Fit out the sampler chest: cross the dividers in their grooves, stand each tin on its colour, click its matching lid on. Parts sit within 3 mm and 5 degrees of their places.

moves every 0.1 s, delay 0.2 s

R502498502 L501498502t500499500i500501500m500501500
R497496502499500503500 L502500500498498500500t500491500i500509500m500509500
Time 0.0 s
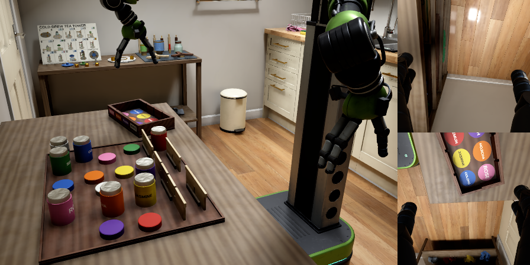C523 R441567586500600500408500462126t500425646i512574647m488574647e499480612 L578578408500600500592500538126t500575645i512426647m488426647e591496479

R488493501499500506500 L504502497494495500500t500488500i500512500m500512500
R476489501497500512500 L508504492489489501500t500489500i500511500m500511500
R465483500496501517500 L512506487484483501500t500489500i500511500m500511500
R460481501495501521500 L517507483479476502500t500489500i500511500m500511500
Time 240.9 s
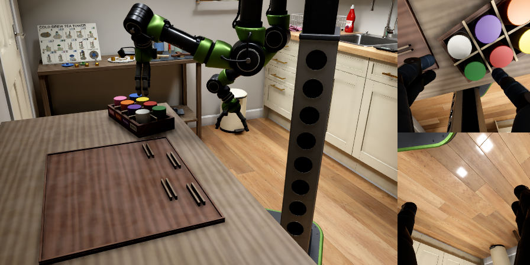C523 R540660649507599514407502536126t500425646i512574647m488574647e581550622 L455577544496600498506502600082t500551646i512451647m488451647e538550520

L556494544505525511500
L553498540505524509500
L542500532505521507500
L531501524504515505500
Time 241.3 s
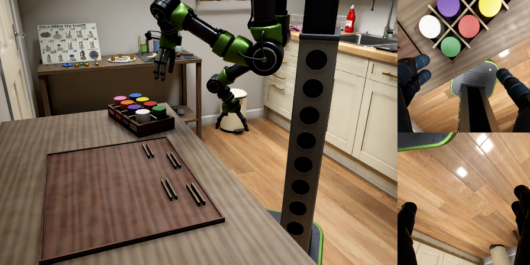C523 R541660650507599514407502536126t500425646i512574647m488574647e580550622 L475570561482598505534501594090t500554646i512447646m488447647e556548513

L517501514503509503500
L508501506
hold
L501500500
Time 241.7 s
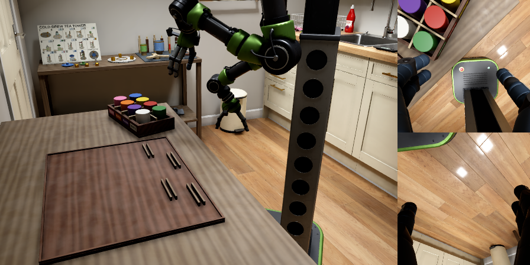C523 R540660649507599514407502536126t500425646i512574647m488574647e580550622 L485570568477597512549500587090t500554646i512447646m488447647e560546508

hold
hold
hold
hold
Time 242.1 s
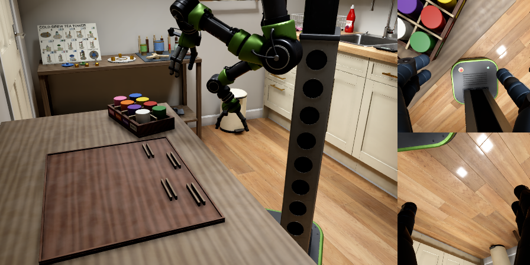C523 R540660650507599514407502536126t500425646i512574647m488574647e580550622 L485570569477597513550500587090t500554646i512447646m488447647e560546508

hold
hold
hold
hold
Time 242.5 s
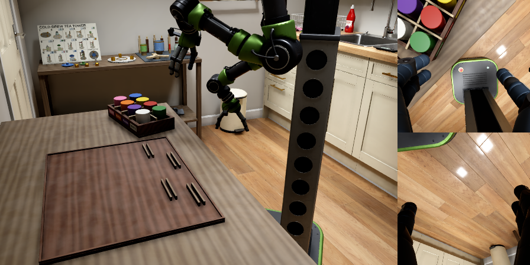C523 R540660650507599514407502536126t500425646i512574647m488574647e580550622 L485570569477597513550500587090t500554646i512447646m488447647e560546508

done
